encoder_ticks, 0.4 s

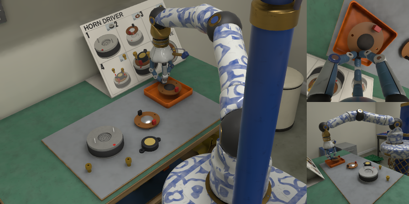R joints 47 68 52 58 -50 73 -93, 615 -256 68, 0 0 -100, 0 100 0, 6, tips 0 -11 146, 10 5 147, -9 5 146. Torso joints 527. Base. Camera -289 537 834, 63 -51 -59, -66 -75 -5
2578,2825,2637,2705,1482,2883,992,6,0,-11,146,10,5,147,-9,5,146,527,0,0,2048

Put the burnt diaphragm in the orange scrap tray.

2581,2853,2639,2712,1458,2860,1003,0,0,0,140,-8,-3,136,7,-2,135,527,0,0,2048
